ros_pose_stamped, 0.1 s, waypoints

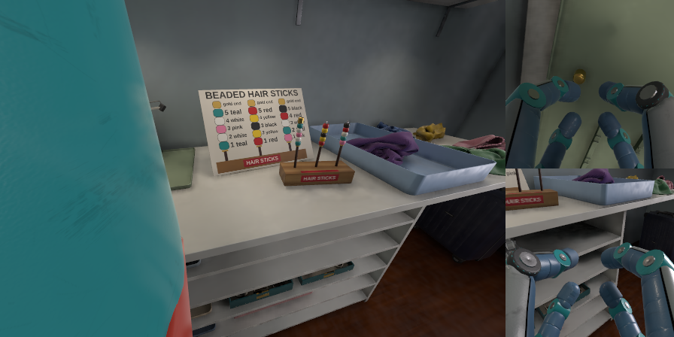R 319 -28 37, 85 53 0, 38 -61 -70, 30, tips 0 -22 123, 22 0 123, 0 21 123, -22 0 123. L 106 855 93, 3 7 -100, 70 -71 -3, 26, tips 0 19 123, 19 0 123, 0 -20 123, -20 0 123. Base. Head 58 28. Camera 124 77 298, 47 75 -47, 85 -53 0
right_pose: {position: {x: 0.3193, y: -0.0276, z: 0.0373}, orientation: {x: -0.705, y: 0.074, z: -0.554, w: 0.437}}
right_gripper: {position: 0.0295}
right_thumb: {thumb_x: 0.0000, thumb_y: -0.0217, thumb_z: 0.1231}
right_index: {index_x: 0.0215, index_y: 0.0000, index_z: 0.1230}
right_middle: {middle_x: 0.0000, middle_y: 0.0212, middle_z: 0.1232}
right_ring: {ring_x: -0.0215, ring_y: 0.0000, ring_z: 0.1230}
left_pose: {position: {x: 0.1060, y: 0.8550, z: 0.0926}, orientation: {x: -0.924, y: -0.381, z: -0.025, w: 0.028}}
left_gripper: {position: 0.0255}
left_thumb: {thumb_x: 0.0000, thumb_y: 0.0194, thumb_z: 0.1230}
left_index: {index_x: 0.0192, index_y: 0.0000, index_z: 0.1228}
left_middle: {middle_x: 0.0000, middle_y: -0.0195, middle_z: 0.1231}
left_ring: {ring_x: -0.0196, ring_y: 0.0000, ring_z: 0.1234}
base: {forward: 0.0000, left: 0.0000, turn_left: 0.000}
head: {pan: 1.013, tilt: 0.488}

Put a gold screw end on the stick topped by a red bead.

right_pose: {position: {x: 0.3196, y: -0.0278, z: 0.0362}, orientation: {x: -0.704, y: 0.078, z: -0.552, w: 0.440}}
right_gripper: {position: 0.0294}
right_thumb: {thumb_x: 0.0000, thumb_y: -0.0218, thumb_z: 0.1228}
right_index: {index_x: 0.0213, index_y: 0.0000, index_z: 0.1232}
right_middle: {middle_x: 0.0000, middle_y: 0.0215, middle_z: 0.1233}
right_ring: {ring_x: -0.0213, ring_y: 0.0000, ring_z: 0.1232}
left_pose: {position: {x: 0.0955, y: 0.8696, z: 0.0689}, orientation: {x: -0.934, y: -0.352, z: -0.039, w: 0.047}}
left_gripper: {position: 0.0266}
left_thumb: {thumb_x: 0.0000, thumb_y: 0.0195, thumb_z: 0.1223}
left_index: {index_x: 0.0199, index_y: 0.0000, index_z: 0.1223}
left_middle: {middle_x: 0.0000, middle_y: -0.0196, middle_z: 0.1232}
left_ring: {ring_x: -0.0195, ring_y: 0.0000, ring_z: 0.1234}
base: {forward: -0.0003, left: 0.0000, turn_left: 0.000}
head: {pan: 1.010, tilt: 0.488}
